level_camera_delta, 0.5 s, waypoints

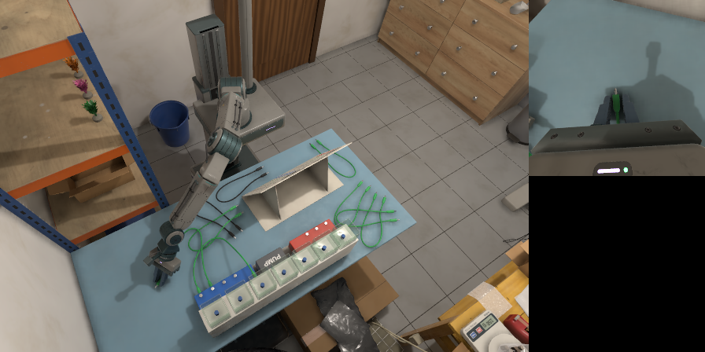R -370 1251 325, -31 80 -52, -86 0 51, 20. Base. Camera 1266, 2 84 53, 100 -2 0

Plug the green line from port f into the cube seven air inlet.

R500502500500500500480 B500500500
